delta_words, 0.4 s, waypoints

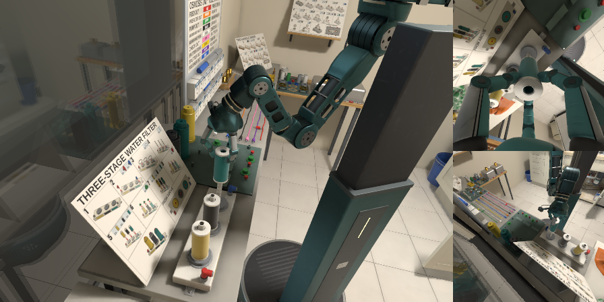R 30 461 654, 1 100 -2, 100 -1 -1, 37, tips 0 -26 150, 23 13 151, -24 14 151. Base. Camera 697, 5 56 82, 100 -9 0

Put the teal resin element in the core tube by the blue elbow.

R down 60 near 1 tipaway 0 close 15t500527486i461484474m541478468 B500500500
